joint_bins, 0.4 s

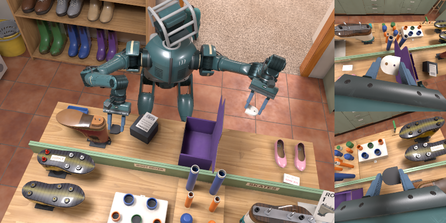R joints 108 37 -68 79 -107 103 46, 582 -244 334, 54 -7 -84, -15 -99 -1, 46. L joints 120 45 -61 59 -88 106 -8, 535 344 450, 54 -31 -78, -49 -87 0, 49. Torso joints 254. Base. Camera 1289 -69 1456, -58 4 -81, -1 100 5

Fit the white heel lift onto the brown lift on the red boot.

128 128 128 128 128 128 128 85 128 128 128 128 128 128 128 92 128 112 86 112
